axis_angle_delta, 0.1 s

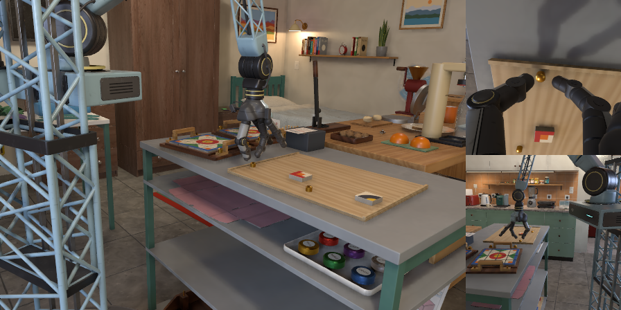R 444 -342 56, 1 -1 -100, 97 -25 1, 27, tips 0 -26 176, 30 124 157, 0 24 178, -30 125 157. Camera -655 -899 373, 84 48 -26, 50 -86 3

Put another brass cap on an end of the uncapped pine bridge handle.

position: 0.0 -0.1 -0.1; rotation: 0.19 0.12 -0.98 0.1; gripper: 2.7; thumb: 0.0 0.0 0.0; index: 0.0 0.0 0.0; middle: 0.0 0.0 0.0; ring: 0.0 0.0 0.0
